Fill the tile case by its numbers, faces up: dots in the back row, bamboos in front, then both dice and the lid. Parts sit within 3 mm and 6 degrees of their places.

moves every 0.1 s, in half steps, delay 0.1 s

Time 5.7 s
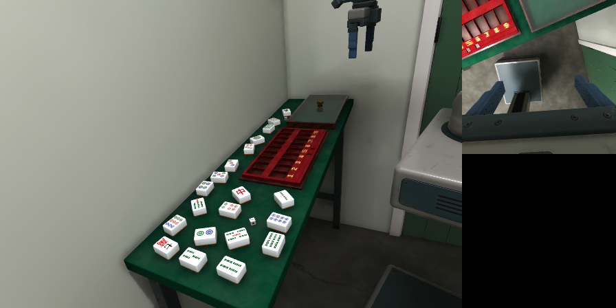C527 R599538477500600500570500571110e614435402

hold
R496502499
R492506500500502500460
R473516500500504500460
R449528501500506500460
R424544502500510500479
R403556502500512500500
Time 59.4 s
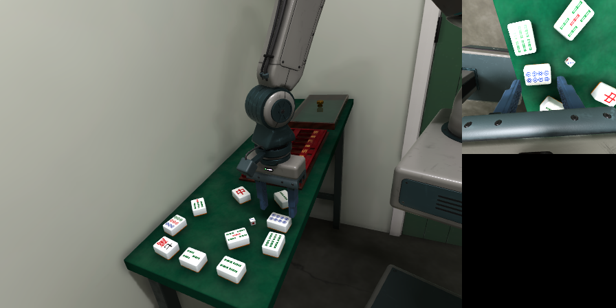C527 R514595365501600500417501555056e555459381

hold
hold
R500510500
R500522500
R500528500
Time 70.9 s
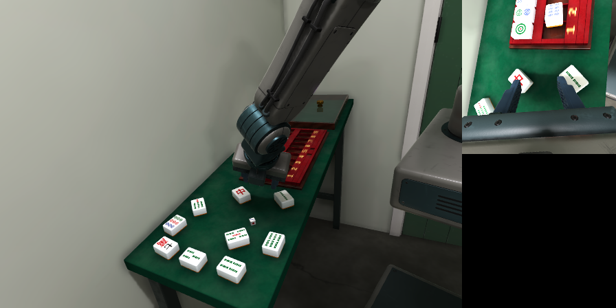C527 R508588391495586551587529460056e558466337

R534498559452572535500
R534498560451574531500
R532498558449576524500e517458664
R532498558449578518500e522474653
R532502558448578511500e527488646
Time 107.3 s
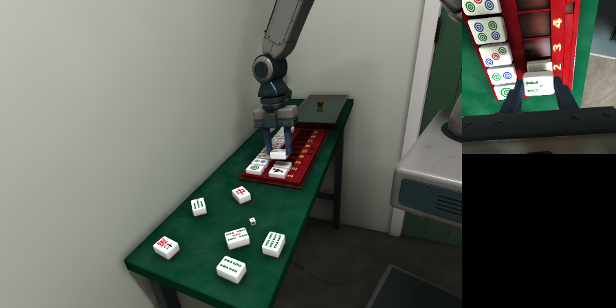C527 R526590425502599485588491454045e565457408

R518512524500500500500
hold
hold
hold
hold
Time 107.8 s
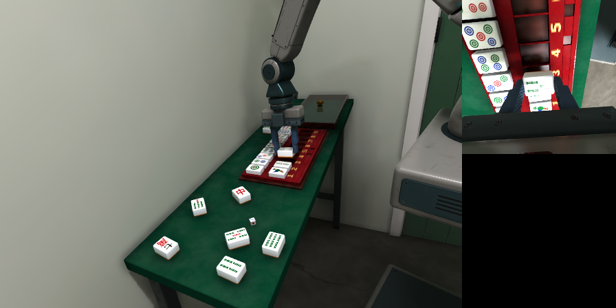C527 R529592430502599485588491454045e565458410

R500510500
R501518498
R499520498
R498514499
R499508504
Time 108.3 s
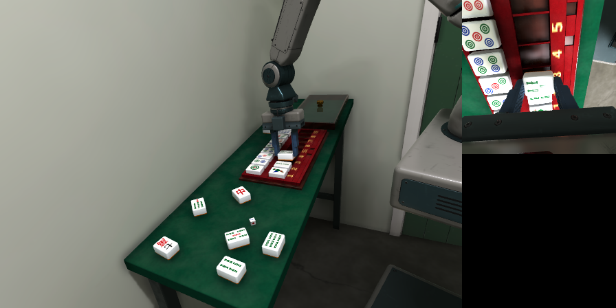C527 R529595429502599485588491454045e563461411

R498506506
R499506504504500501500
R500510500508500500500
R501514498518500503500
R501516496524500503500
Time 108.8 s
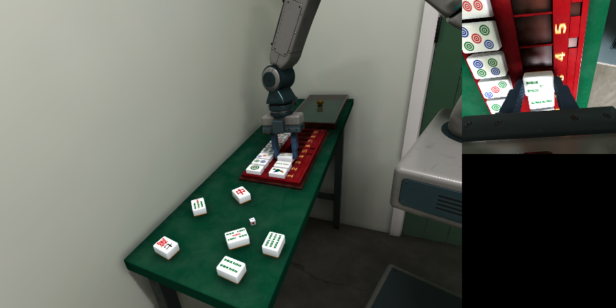C527 R529598430502599489588493453045e561461409

R501508496518500503500
hold
R500502500500500500500
hold
hold
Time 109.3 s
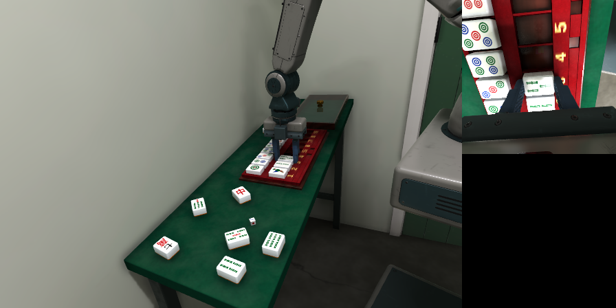C527 R529599429500600500588500453045e559461404

R500502500500500500511
hold
hold
hold
hold
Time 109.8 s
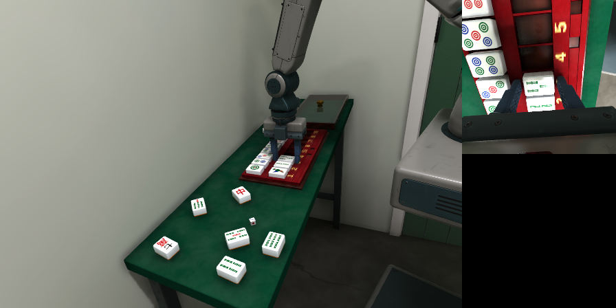C527 R529599429500600500588500453056e559461404

hold
R500496500
R500484500
R500470500
R500456494
R495452484
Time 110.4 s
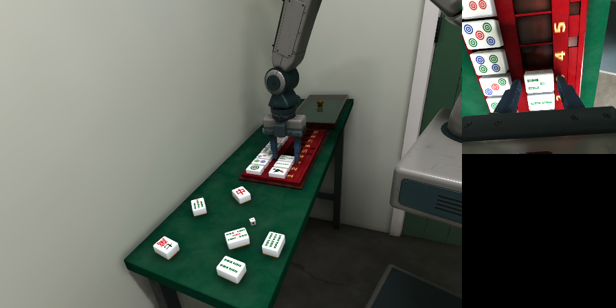C527 R529595429500600500588500453056e562457402

R483464461
R471482437500502500500
R458494410
R451498393500502500500
R449500386500502500500
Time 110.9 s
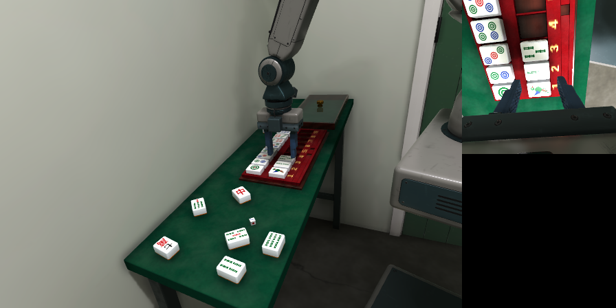C527 R522588413500600500588500452056e561454387

R449500386500504500500
R447498386
R448500384498502499500
R448500384498502499500
R449500386499504502500
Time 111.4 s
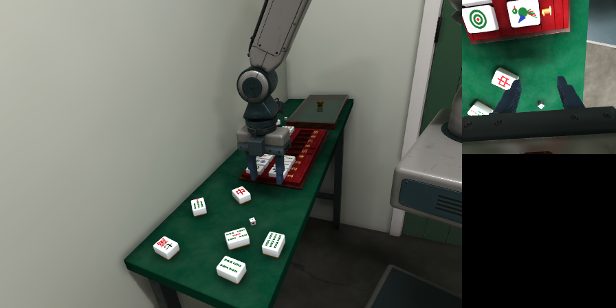C527 R508589383501600500587499450056e556457367

R449502386
R450506384500502500500
R447512386500502500500e481538440
R448518390500504500500
R456522403
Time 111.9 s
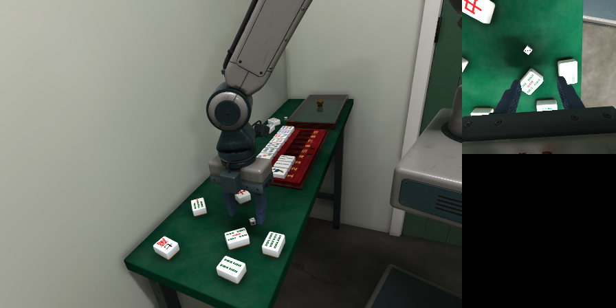C527 R494590352500600500585500448056e552466350

R466522421
R478516449
R489510476
R496506493
hold
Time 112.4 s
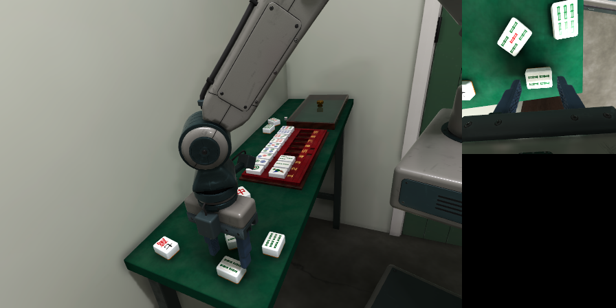C527 R488595337501600500585500447056e549473343

hold
hold
hold
R500510500
R500520500
R500528500
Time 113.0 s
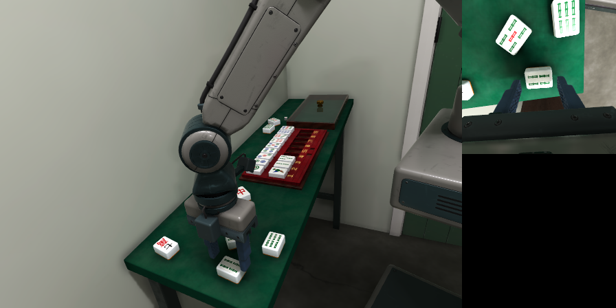C527 R488597337501600500585500447056e548474343

R500526500
R502518501
R502508501499500502484
hold
hold
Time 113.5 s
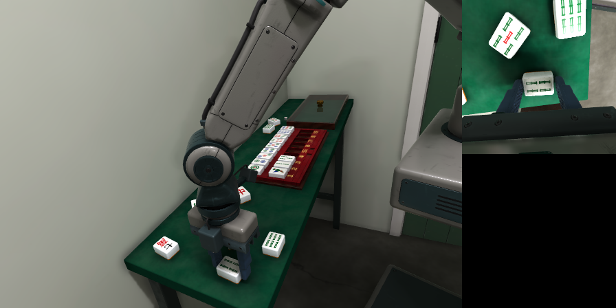C527 R488601337500600500585500447045e547476342

R499500502500500500492
hold
R500498500500500500492
R500494500
R500482500
R501468502
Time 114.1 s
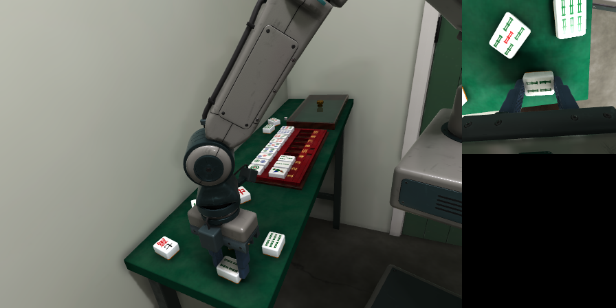C527 R488600337500600500585500447045e548475343

R504446507
R507430517498500499500
R521436542
R532456573497498497500
R545478599496498499500
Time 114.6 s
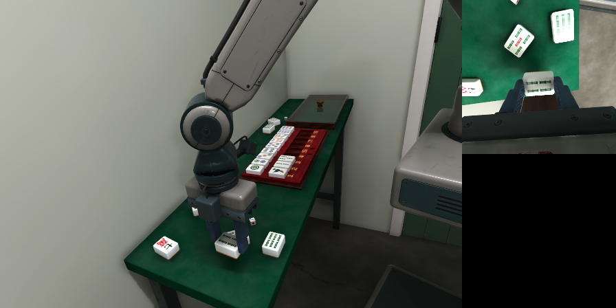C527 R490586343500600499585500447045e554464349

R552492616494498498500
R558498624494498498500
R558500626494498498500
R558500626496496499500
R560500627496496499500
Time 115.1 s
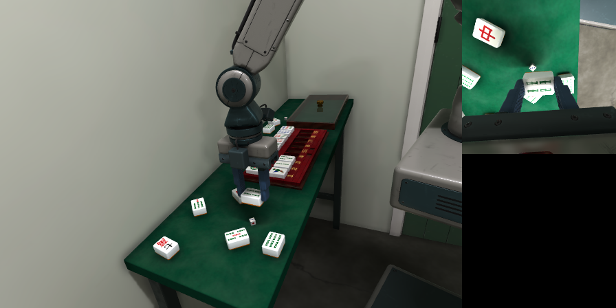C527 R505585375501600494586496449045e558455371

R560500627494498498500
R558500626494498498500
R558504626496498499500
R558508624496498499500
R558516624494498498500
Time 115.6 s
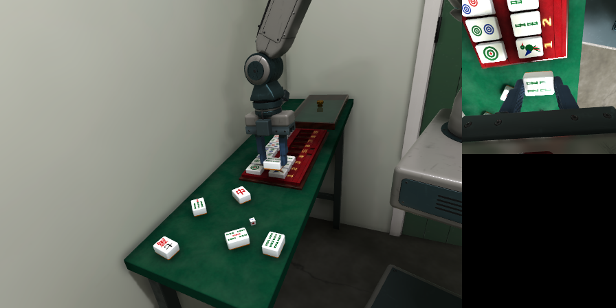C527 R520585408501599489587493451045e563453393

R556522624494496500500
R549526607
R539524585498498499500
R525518554
R512512529
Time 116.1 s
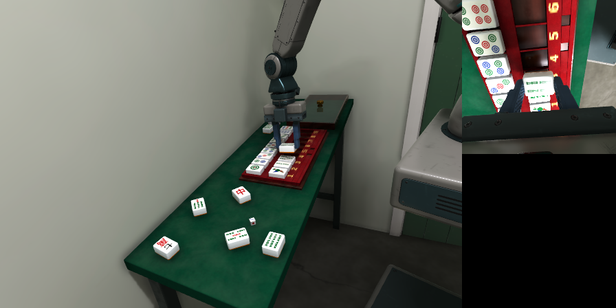C527 R532590434502599485588491454045e566458410

R505506512500500500500
R501502502
hold
hold
R501508498
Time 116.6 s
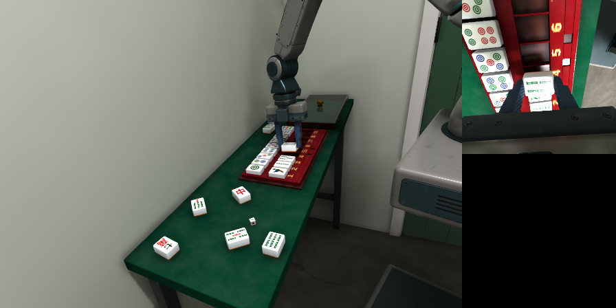C527 R534592438502599485588491454045e566459412

R500518500
R500520500
R498514499
R498508501
R499506504
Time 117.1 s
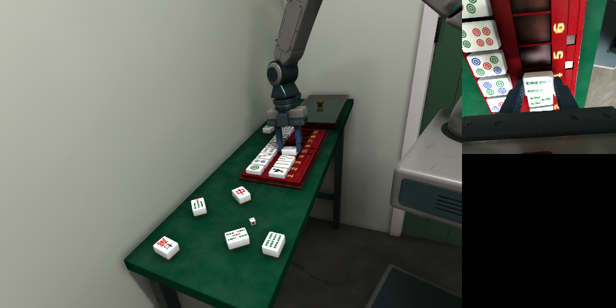C527 R533596438502599485588491454045e564462414

R499506504504500501500
R500508500510500503500
R499512498518500503500
R499514496524500503500
R499510496518500503500
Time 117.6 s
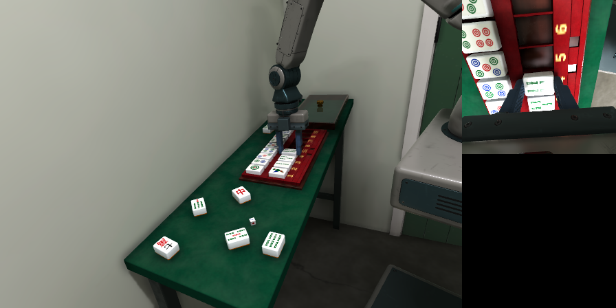C527 R533599438500600496588498453045e562462410

hold
R500502500
hold
R500500500500500500500
hold
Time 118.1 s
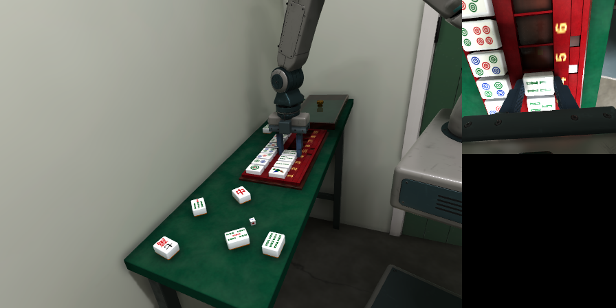C527 R533599438500600500588500453045e561461408

hold
hold
R500500500500500500511
hold
hold
R500488500
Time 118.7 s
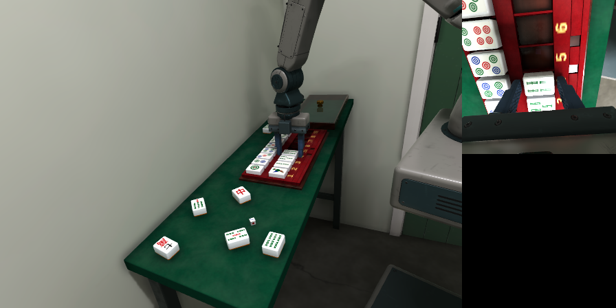C527 R533599438500600500588500453056e561461408

R500474500
R497460495500498500500
R493454488500496500500
R483462466500492500500
R471478439500486500500
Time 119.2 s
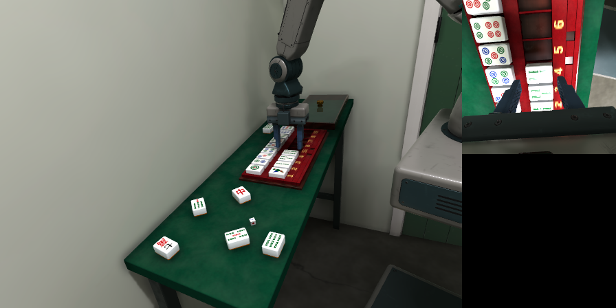C527 R532590435499600500590501456056e565455402

R454492411500478500500
R442498395500472500500
R439500385500470500500
R439500383500470500500
R439500383500470500500
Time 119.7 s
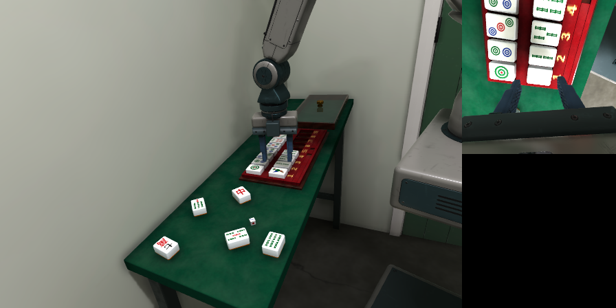C527 R517589407500600500598500479056e560455386

R438500383500470500500
R438502383500468500500
R438504383500468500500
R438510383500470500500
R439516385500470500500
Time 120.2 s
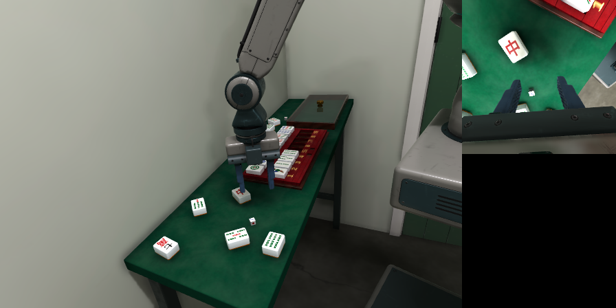C527 R501590376500600500600500507056e553460369

R445520398498474499500
R455520415498478499500
R471518445499486502500
R484512470499492502500
R493506488
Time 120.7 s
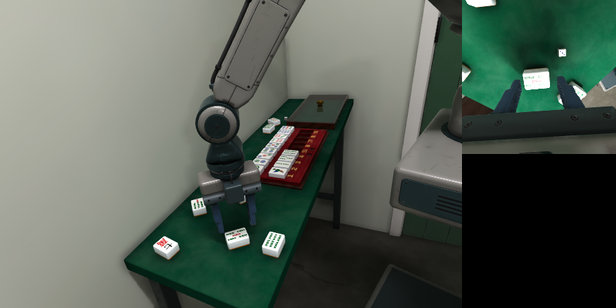C527 R491595357500600500597500524056e548467360

R499502498
hold
hold
hold
R499510502
R499520502
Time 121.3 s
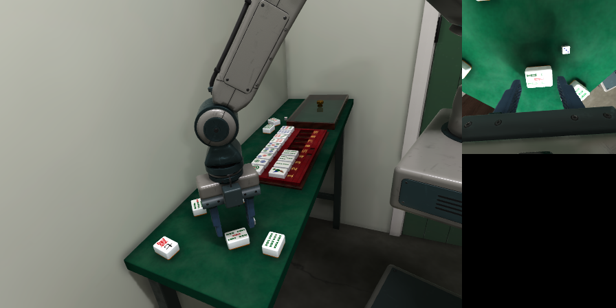C527 R490595356500600499597500525056e548468359

R500528500
R500526500
R500518500
R500508500500500500484
hold
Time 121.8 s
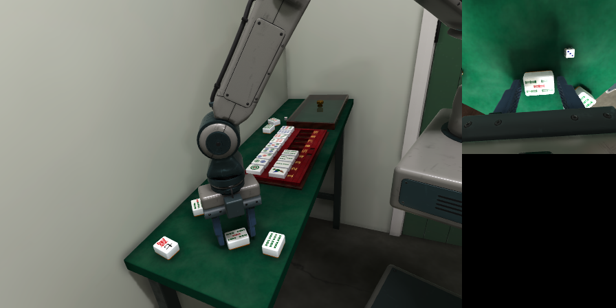C527 R490601356500600499597500525046e545472359

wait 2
R501498502500500500491
hold
R500494500
R500484500
R500468500
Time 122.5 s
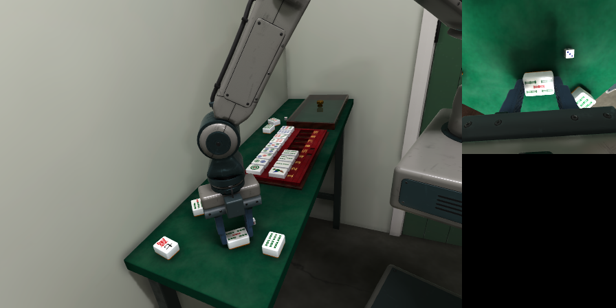C527 R490600356500600499597500525045e545471359

R505448506
R508434515500504500500
R521440540498510499500
R535456565496514499500
R548476588496520499500
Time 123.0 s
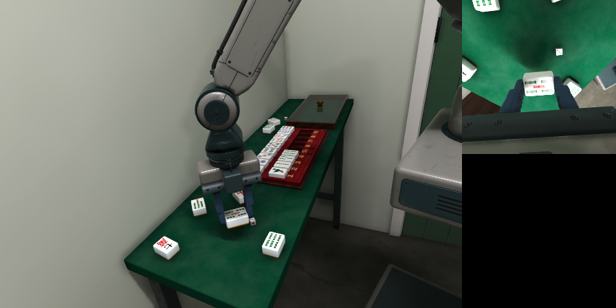C527 R493587362500600499598500520045e553460364

R556492603497524497500
R558500612495526496500
R559500614494526498500
R562500613494526498500
R562500611495526496500
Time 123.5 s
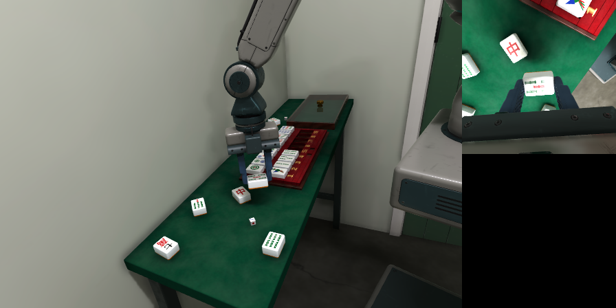C527 R508585390500600494600499498045e559454381

R560500612495528496500
R559500614495528496500
R560504612495526496500
R560508612495526494500
R558516612497526495500
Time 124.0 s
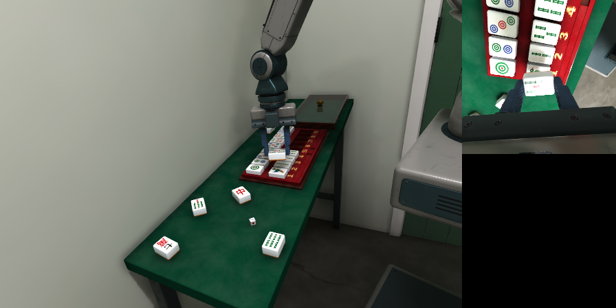C527 R524585420501599489596496473045e565454399

R557520609497524497500
R551524595497522497500
R541522577497518497500
R527518548499512498500
R513512525
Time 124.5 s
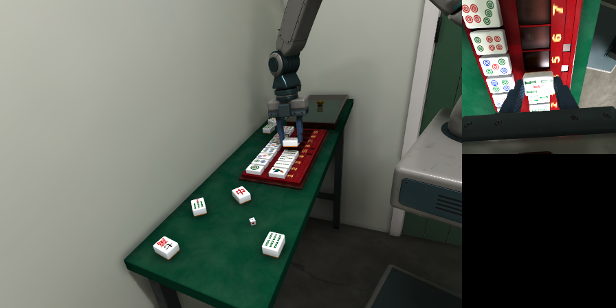C527 R537591445502599485589491455045e566460414

hold
R499502502
hold
hold
R500508500
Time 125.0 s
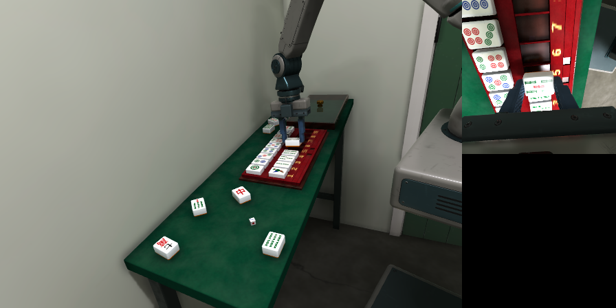C527 R538592446502599485589491454045e566461415

R500516500498502499500
R500518500
R500514500
R499508502
R499506504501500502500
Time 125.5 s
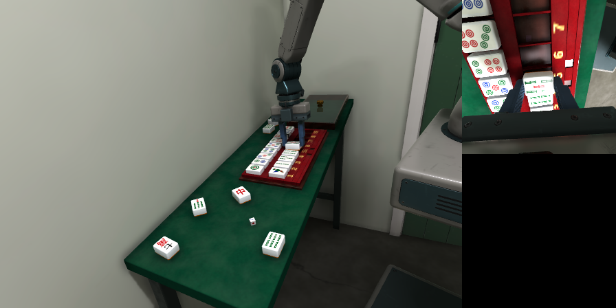C527 R538596446502599484588490454045e565463417

R499506504506500502500
R500510500510500501500
R499514498518500503500
R499514496524500505500
R499506498518500503500
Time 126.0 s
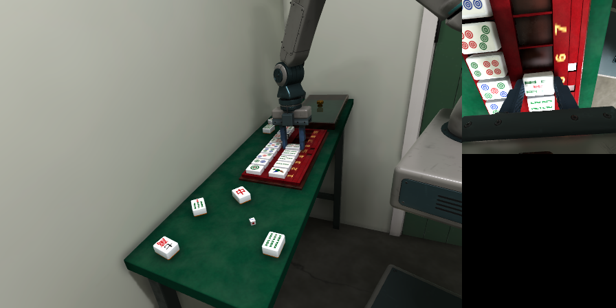C527 R538599446500600496588499453045e563462414

R501502498
hold
hold
R500500500500500500511
hold
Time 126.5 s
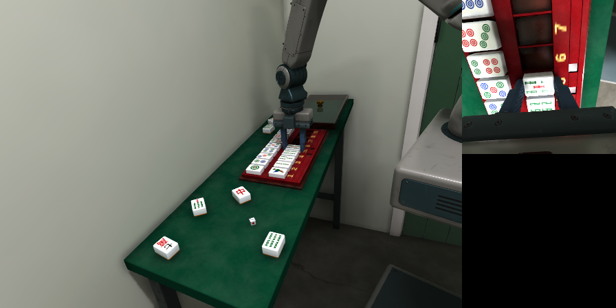C527 R538599446499600499588500453055e562462412

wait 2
R500498500
R500486500
R500470500
R500456494500496500500
R496452484500492500500
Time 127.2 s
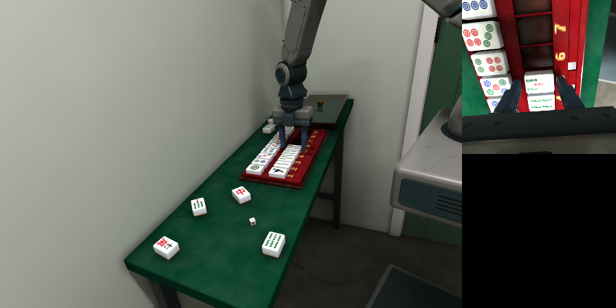C527 R538595446499600499588500453056e565458409

R488464459500482500500
R479480433500468500500
R470494405500456500500
R467498390500448500500
R465500381501444498500
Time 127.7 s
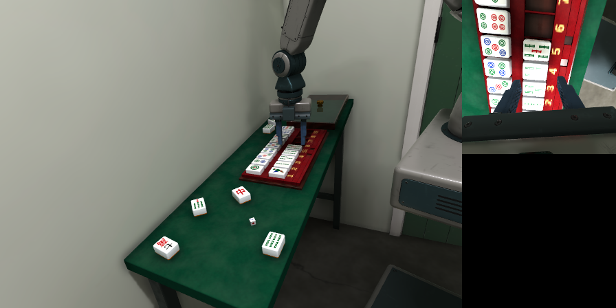C527 R533588430499600499598501478056e566453398

R463500380500442500500
R462500378500442500500
R463500380500444500500
R464500378500444500500
R463500380500444500500
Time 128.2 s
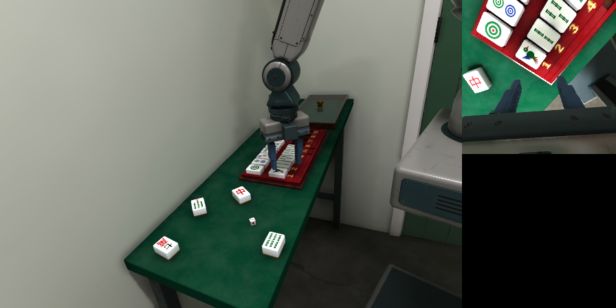C527 R523588398500600500595500530056e563452382

R463502380500444500500
R463506380500442500500
R463512380500442500500
R465518383500446500500
R468522398498454499500
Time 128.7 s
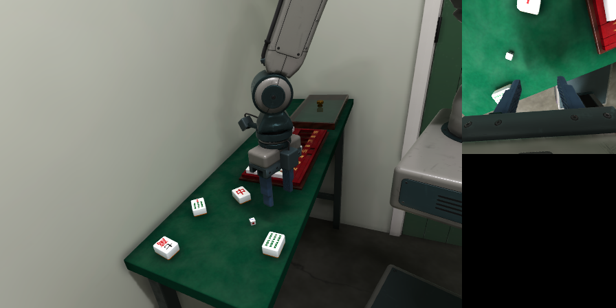C527 R514590369500600500570500571056e559454370

R475522417498462499500
R484516449499474502500
R491510474499486502500
R499506491
hold
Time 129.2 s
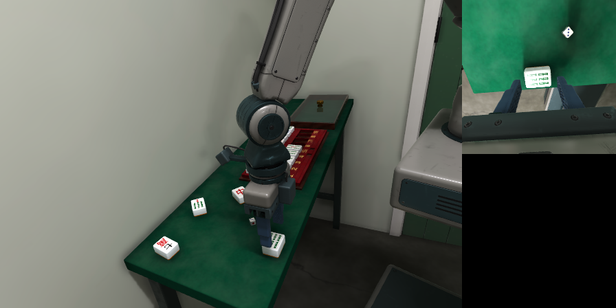C527 R509595350500600500546500589056e554460361

hold
hold
R500510500
R500520500
R500528500
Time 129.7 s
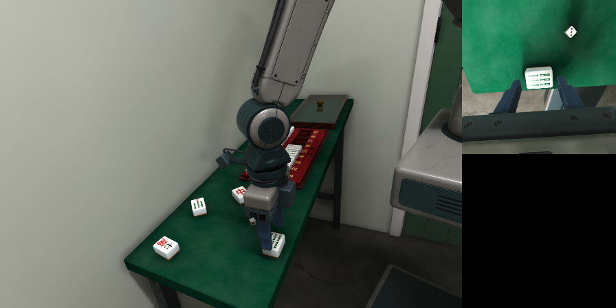C527 R509597350500600499546500589056e553462361

R500526500
R500518500
R500508500500500500484
hold
hold
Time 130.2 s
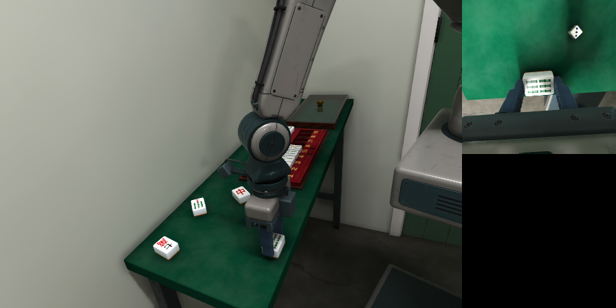C527 R509601350500600500546500589045e550465361

R500500500500500500491
hold
R500498500
R500494500
R500482500
R501468502
R504446507500498500500e529464521
R507432519500492500500e538456533
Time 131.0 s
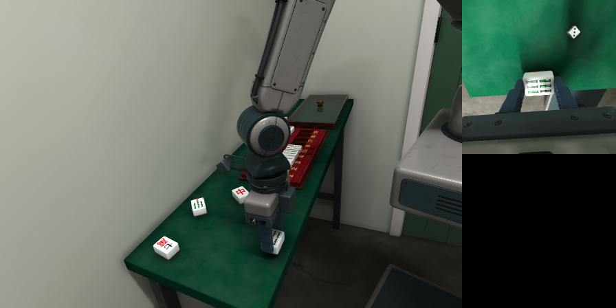C527 R509596350500600500546500589045e554460363

R515438546498482499500e540456548
R523456574496470499500e536464567
R532476602496456499500
R539492620496448501500
R542500630494446500500
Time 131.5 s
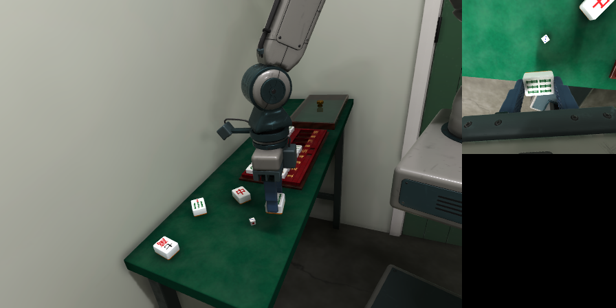C527 R514584368500600497520503598045e563451381

R543500632494444500500
R543500632496444501500
R544500630495444503500
R543500632495444503500
R543500634494444505500
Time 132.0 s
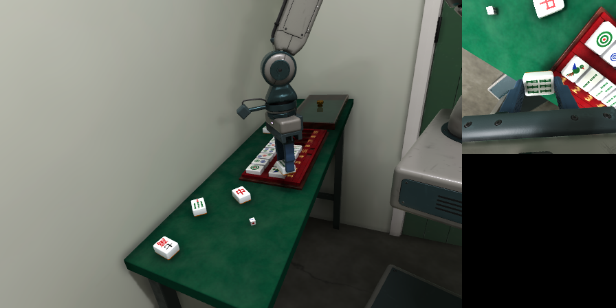C527 R526584402501600492470508595045e575451410

R543504632494444505500
R543510632494444505500
R542518630494444505500
R541522627494446506500
R535524611494452506500
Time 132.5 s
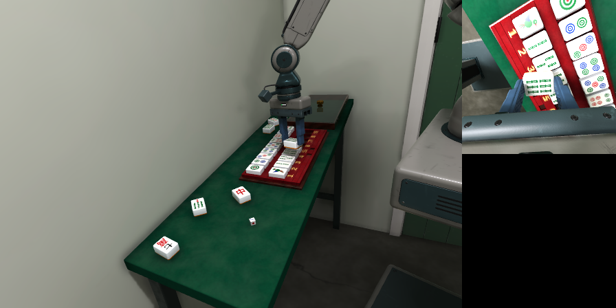C527 R537587437502599486427511567045e590460435

R529524588496462505500
R519520556499476502500
R510512528499486502500
R503506509
hold
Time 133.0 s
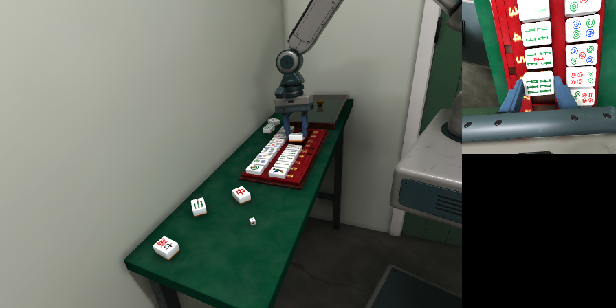C527 R542592454502599484412509546045e596467444

hold
hold
R500508500
R498516499
R498518499
